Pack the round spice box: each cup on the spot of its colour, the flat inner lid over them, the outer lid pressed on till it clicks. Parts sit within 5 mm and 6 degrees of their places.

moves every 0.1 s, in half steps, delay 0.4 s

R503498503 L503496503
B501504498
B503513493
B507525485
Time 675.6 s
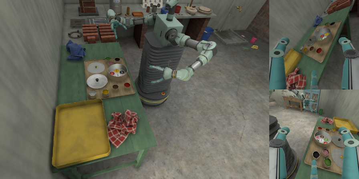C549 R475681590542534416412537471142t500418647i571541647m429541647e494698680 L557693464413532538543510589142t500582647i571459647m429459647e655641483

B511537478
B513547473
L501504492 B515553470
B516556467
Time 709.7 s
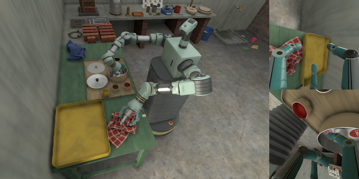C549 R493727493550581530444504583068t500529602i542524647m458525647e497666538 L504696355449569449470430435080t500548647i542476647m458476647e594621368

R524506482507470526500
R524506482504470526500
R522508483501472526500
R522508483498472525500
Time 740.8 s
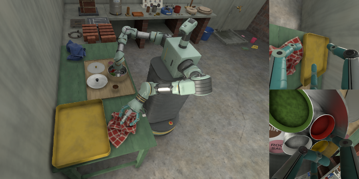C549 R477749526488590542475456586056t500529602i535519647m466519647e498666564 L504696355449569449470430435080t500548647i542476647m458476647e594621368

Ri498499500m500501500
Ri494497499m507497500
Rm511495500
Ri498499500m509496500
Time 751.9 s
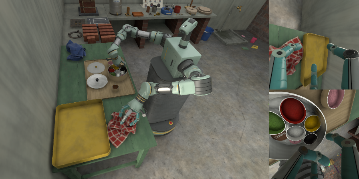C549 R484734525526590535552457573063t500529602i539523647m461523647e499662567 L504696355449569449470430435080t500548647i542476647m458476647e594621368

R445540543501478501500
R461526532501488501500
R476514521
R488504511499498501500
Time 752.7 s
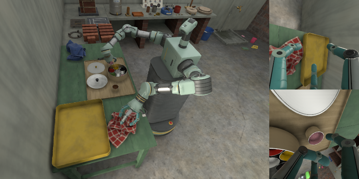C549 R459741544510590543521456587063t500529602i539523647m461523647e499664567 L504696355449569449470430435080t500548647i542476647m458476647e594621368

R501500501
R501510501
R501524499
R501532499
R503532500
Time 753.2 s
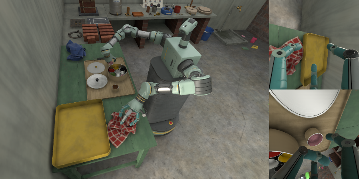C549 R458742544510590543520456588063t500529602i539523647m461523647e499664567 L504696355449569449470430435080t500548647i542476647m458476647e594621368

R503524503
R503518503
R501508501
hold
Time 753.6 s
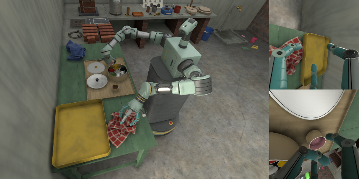C549 R458746544510590543520456588063t500529602i539523647m461523647e498667566 L504696355449569449470430435080t500548647i542476647m458476647e594621368

R503498500
hold
hold
Ri495497500m505497500
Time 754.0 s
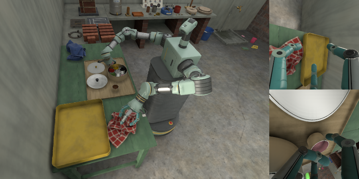C549 R458750544510590543520456588063t500529602i539523647m461523647e498670566 L504696355449569449470430435080t500548647i542476647m458476647e594621368

hold
hold
Ri498499500
Ri498499500m503499499
Ri497498500m505498499
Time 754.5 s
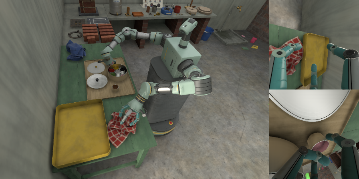C549 R458750544510590543520456588062t500529602i538522647m461522647e498670566 L504696355449569449470430435080t500548647i542476647m458476647e594621368

Ri496498500m506498499
Ri495498499m506498499
Ri494498499m506498499
R501498501i493498499m506499499
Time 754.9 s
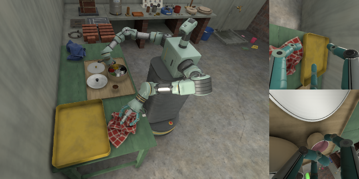C549 R458750544510590543520456588057t500529602i535520647m465520647e498670566 L504696355449569449470430435080t500548647i542476647m458476647e594621368

hold
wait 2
R501480501e500500500
R503460500500502500500
R501440499500514500500
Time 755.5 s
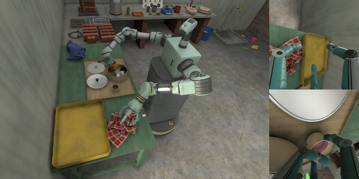C549 R458750544510590543520456588056t500529602i534519647m465519646e498670566 L504696355449569449470430435080t500548647i542476647m458476647e594621368

R503426497500526500500
R505430493500536500500
R506440492500540500500
R511450488500544500500
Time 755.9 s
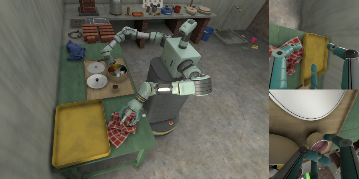C549 R458746544510590543521456587056t500529602i535519647m465519646e499669566 L504696355449569449470430435080t500548647i542476647m458476647e595621369

R514454485500544500500
R520460480501542499500
R523464477501542499500
R527470473500542500500
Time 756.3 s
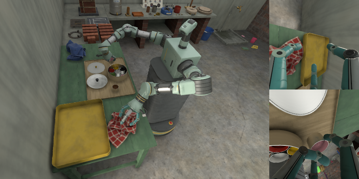C549 R458734543520590539541456580055t500529602i535519647m465519646e498662565 L504696355449569449470430435080t500548647i542476647m458476647e595621369

R530476473500542500500
R533482474500542500500
R533486474500542500500
R534492472500542500500
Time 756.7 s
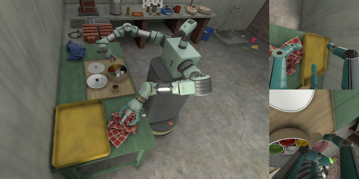C549 R462727538530590532562456565056t500529602i535519647m465519646e498659563 L504696355449569449470430435080t500548647i542476647m458476647e595621369

R536496471499542499500
R537498473499542499500
R537500473500542500500
R537502473500542500500
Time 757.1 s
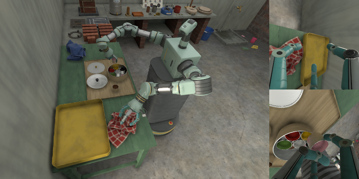C549 R467724533537590524576456548055t500529602i535519647m465519646e499659565 L504696355449569449470430435080t500548647i542476647m458476647e595621369

R536504474500544500500
R537506473499544499500e506544524 Le492502499
R538508474500542500500e507548523
R540510473500542500500
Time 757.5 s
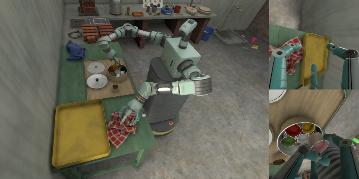C549 R474724527542590512587456523056t500529602i535519647m465519646e499663569 L504696355449569449470430435080t500548647i542476647m458476647e595621369

R540510473500540500500
R541512471499534499500
R540508470499524499500
R531506472500514500500
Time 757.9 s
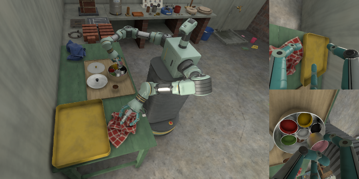C549 R481726521544590499590456498056t500529602i535519647m465519646e501670575 L504696355449569449470430435080t500548647i542476647m458476647e595621368

R521502481
R510500491
hold
hold
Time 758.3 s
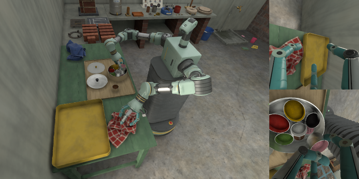C549 R488728515543590490587456480055t500529602i534519647m465519646e503678579 L504696355449569449470430435080t500548647i542476647m458476647e594621368

hold
R501512501
R501528501499498501500
R506540500
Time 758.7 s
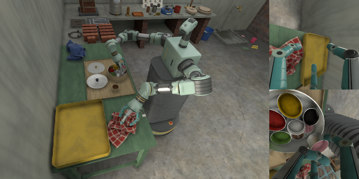C549 R490729513543590490587456478056t500529602i535519647m465519646e503680578 L504696355449569449470430435080t500548647i542476647m458476647e594621368

R507544502
R507552502
R504556502
R503554500
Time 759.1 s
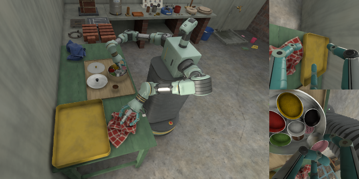C549 R490732513543590490587456479055t500529602i535519647m465519646e503681578 L504696355449569449470430435080t500548647i542476647m458476647e594621368

R503544500
R501530501
R501518501
R501508501
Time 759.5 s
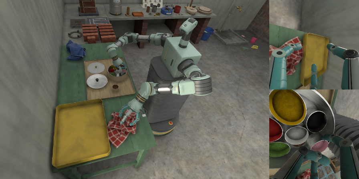C549 R491743513543590490587456480056t500529602i535519647m465519646e504687578 L504696355449569449470430435080t500548647i542476647m458476647e594621368

hold
hold
hold
Ri508505500m492505500
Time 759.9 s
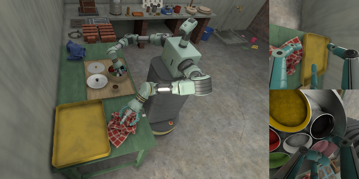C549 R491748513543590490588456480055t500529602i534519647m465519646e505690578 L504696355449569449470430435080t500548647i542476647m458476647e594621368

Ri513507499m487507499
Ri515509499m485509499
Ri504503500m495503500
Ri499500500m501500500
Ri492497501m507497501
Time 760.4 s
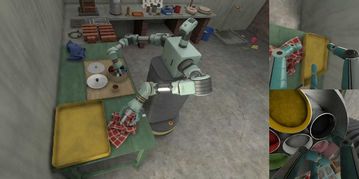C549 R491749513543590490588456480060t500529602i537520647m463521647e505691577 L504696355449569449470430435080t500548647i542476647m458476647e594621368

Ri488495500m512495500
Ri494497500m508496500
Ri500500499m501499500
Ri504502500m497501500
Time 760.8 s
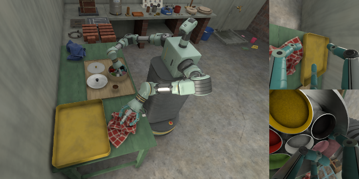C549 R491749513543590490588456480069t500529602i543524647m456524646e505691578 L504696355449569449470430435080t500548647i542476647m458476647e594621368

Ri505502500m495503500
Ri502501500m497502500
Rm499501500
R501488501500502500500i499500500
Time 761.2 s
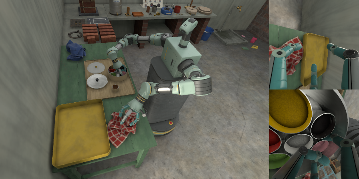C549 R491749513543590490588456480059t500529602i537521646m464521647e505691578 L504696355449569449470430435080t500548647i542476647m458476647e594621368

R500472500
R500450497500510500500
R499428490500522500500
R496422480500534500500
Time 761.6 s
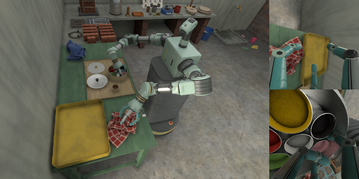C549 R491749513543590490588456480064t500529602i540522647m460523647e505691578 L504696355449569449470430435080t500548647i542476647m458476647e594621368

R489428464500540500500
R485448447500542500500
R480470432500542500500
R478492426500542500500
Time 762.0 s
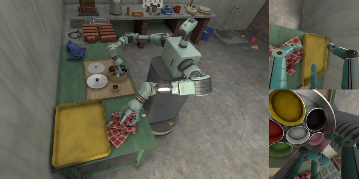C549 R490741512542590487586456474063t500529602i539522647m460523647e505687579 L504696355449569449470430435080t500548647i542476647m458476647e594621368

R479506425500542500500
R480516427499542501500
R482524428499542501500
R482530431500542500500
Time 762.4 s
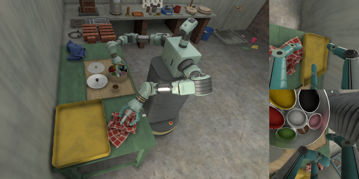C549 R487731501536590476574457449064t500529602i539522647m460523647e503686575 L504696355449569449470430435080t500548647i542476647m458476647e594621368

R482534431500542500500
R483532435500536500500
R484528440499526501500
R487520452499516501500
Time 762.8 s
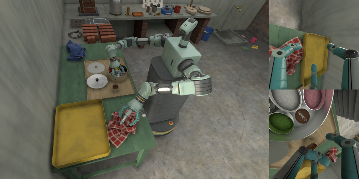C549 R482734486528590467558456431064t500529602i539522647m460523647e502692567 L504696355449569449470430435080t500548647i542476647m458476647e594621368

R492512467
R497504484
hold
hold
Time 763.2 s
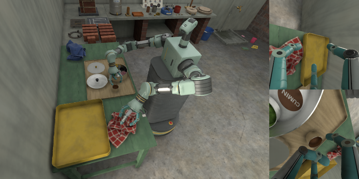C549 R479740475521590462542457421064t500529602i539522647m460523647e502698557 L504696355449569449470430435080t500548647i542476647m458476647e594621368

hold
hold
R500510503500498500500
R500524503
R501532504
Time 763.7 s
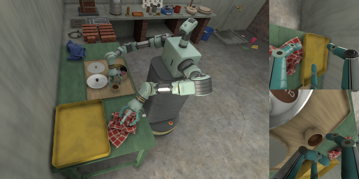C549 R477742470519590461540456419064t500529602i539522647m460523647e502699553 L504696355449569449470430435080t500548647i542476647m458476647e594621368

R501532504
R503526503
R501518501
hold
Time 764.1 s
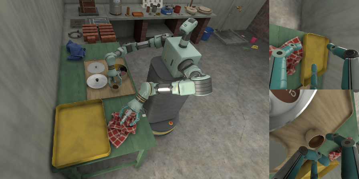C549 R477745470520590461541456420063t500529602i539522647m460523647e503700553 L504696355449569449470430435080t500548647i542476647m458476647e594621368

hold
hold
hold
Ri495497500m505497500
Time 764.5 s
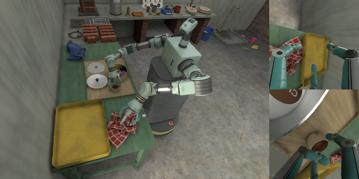C549 R477750470520590461541456420064t500529602i539522647m460523647e504703552 L504696355449569449470430435080t500548647i542476647m458476647e594621368

hold
hold
hold
Ri497499500m503498500
Ri496499500m505498500
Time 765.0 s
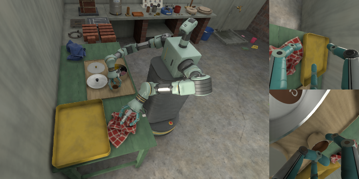C549 R477750470520590461541456420062t500529602i538522647m461522647e504703552 L504696355449569449470430435080t500548647i542476647m458476647e594621368

Ri495499499m506497499
Ri494499499m507498499
Rm508498499
Ri493499498m508499499
hold
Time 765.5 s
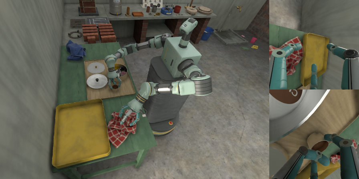C549 R477750470520590461541456420057t500529602i535520647m464520647e504703552 L504696355449569449470430435080t500548647i542476647m458476647e594621368

hold
R504478504
R505456509
R507424526499506501500e490476525
R510404547499512499500
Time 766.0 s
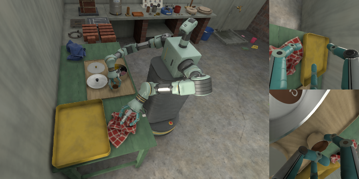C549 R477750470520590461541456420056t500529602i535520646m466519647e504703552 L504696355449569449470430435080t500548647i542476647m458476647e594621368

R514400576499516499500
R517412595499516499500
R520436610500516500500
R523460616500514500500
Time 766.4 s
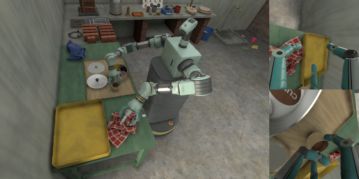C549 R477745471520590461541456420056t500529602i535519646m466519647e503700555 L504696355449569449470430435080t500548647i542476647m458476647e594621368

R519486606500510500500
R516506585499508499500
R511516552
R506516524
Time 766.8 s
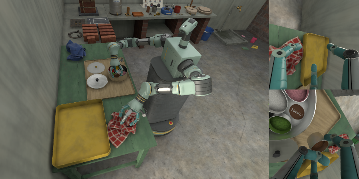C549 R480727488515590458531456416056t500529602i535519646m466519647e504695572 L504696355449569449470430435080t500548647i542476647m458476647e594621368

R501510507
hold
hold
hold
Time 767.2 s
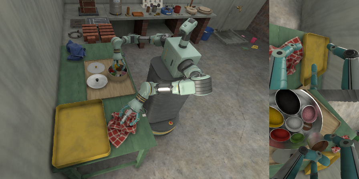C549 R483727505512589457526455414056t500529602i535519646m466519647e511695587 L504696355449569449470430435080t500548647i542476647m458476647e594621368

R504514499503498500500
R503530497
R504544496
R503546497
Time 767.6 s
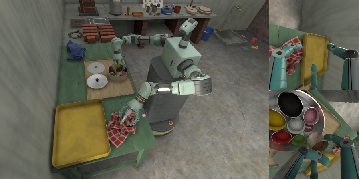C549 R483729505513589457526455414056t500529602i535519646m466519647e511696588 L504696355449569449470430435080t500548647i542476647m458476647e594621368

R503550497
R503556500
R503554500
R501544501
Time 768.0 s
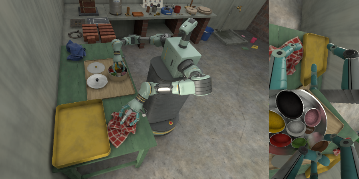C549 R483734505513590458527456414056t500529602i535519646m466519647e512698587 L504696355449569449470430435080t500548647i542476647m458476647e594621368

R501530501
R501518501
R503508500
hold
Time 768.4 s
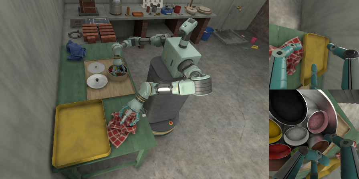C549 R483744505513590459526456414056t500529602i535519646m466519647e514703587 L504696355449569449470430435080t500548647i542476647m458476647e594621368

hold
hold
Ri504502500m494504500
Ri507504500m490506500
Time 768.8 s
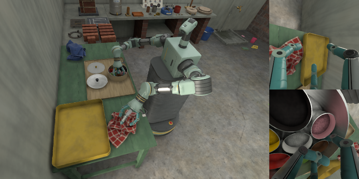C549 R483749504513590458526456414056t500529602i535519646m466519647e515705587 L504696355449569449470430435080t500548647i542476647m458476647e594621368

Ri509505500m486508499
R501498501i505503500m494503499
Ri499500500m498501499
Ri495498500m504499500
Ri496498500m507497501
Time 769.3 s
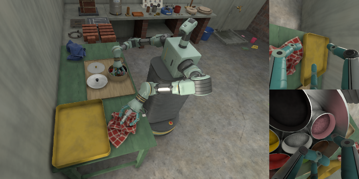C549 R483749504513590458526456414063t500529602i539522646m460523647e515706587 L504696355449569449470430435080t500548647i542476647m458476647e594621368

Rm507497501
Rm503499500
Ri501500500m499500500
Rm498501500
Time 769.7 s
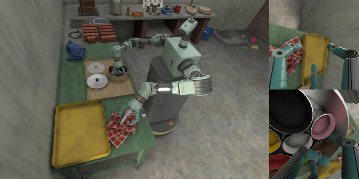C549 R483749505513590458526456414066t500529602i540523646m457524646e515706587 L504696355449569449470430435080t500548647i542476647m458476647e594621368

hold
hold
R503484500
R501468501
R500456506
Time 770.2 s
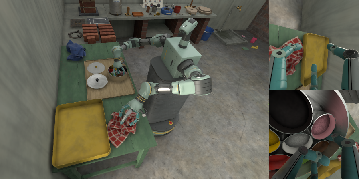C549 R483749504513590458526456414062t500529602i539522646m462522647e515706587 L504696355449569449470430435080t500548647i542476647m458476647e594621368

R499452514500502500500
R494450532497512500500
R488448550494520500500
R487456557494520500500
